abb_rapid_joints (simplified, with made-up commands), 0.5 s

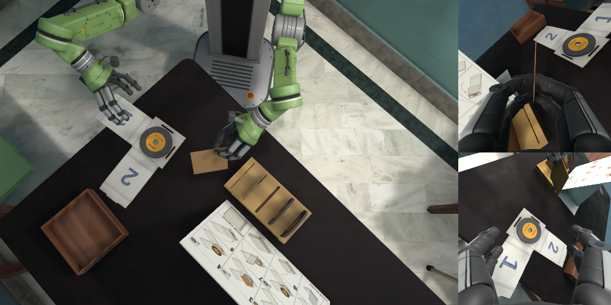R joints 27 -13 83 52 103 -141 35, 537 -233 1024, 36 61 -71, 86 8 50, 116, tips 19 -66 146, 18 66 147, -18 66 147, -18 -66 146. L joints 2 -8 55 77 67 -99 48, 623 69 998, 57 -57 -59, -82 -35 -45, 0, tips 18 5 146, 18 -7 146, -18 -7 146, -18 5 146. Torso joints 677. Base. Camera 810 119 1951, -19 -3 -98, -18 98 1
T_ROB_R: MoveAbsJ [27.1,-13.5,83.4,51.5,103.2,-141.4,35.2], v10, fine, tool0;
T_ROB_R: g_MoveTo 116.3;
T_ROB_R: Set_thumb [18.6,-65.9,146.4];
T_ROB_R: Set_index [18.4,66.4,146.7];
T_ROB_R: Set_middle [-18.4,65.6,146.6];
T_ROB_R: Set_ring [-18.4,-66.1,146.4];
T_ROB_L: MoveAbsJ [2.3,-8.1,54.9,76.9,67.5,-99.0,48.3], v10, fine, tool0;
T_ROB_L: g_MoveTo 0.0;
T_ROB_L: Set_thumb [18.4,5.4,145.9];
T_ROB_L: Set_index [18.4,-6.6,145.7];
T_ROB_L: Set_middle [-18.4,-7.4,146.1];
T_ROB_L: Set_ring [-18.4,4.5,145.9];
Set_torso [676.6];
Set_base [0.0,0.0,0.0];

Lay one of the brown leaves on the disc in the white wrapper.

T_ROB_R: g_MoveTo 116.4;
T_ROB_R: Set_index [18.4,66.5,146.7];
T_ROB_R: Set_middle [-18.4,65.2,146.5];
T_ROB_R: Set_ring [-18.4,-66.1,146.3];
T_ROB_L: MoveAbsJ [-3.0,-5.5,49.7,77.4,69.4,-95.9,27.0], v150, fine, tool0;
T_ROB_L: g_MoveTo 0.3;
T_ROB_L: Set_thumb [18.4,-4.4,141.0];
T_ROB_L: Set_index [18.4,7.3,138.1];
T_ROB_L: Set_middle [-18.4,8.3,138.6];
T_ROB_L: Set_ring [-18.4,-10.5,137.7];
Set_base [0.0,-0.1,0.0];
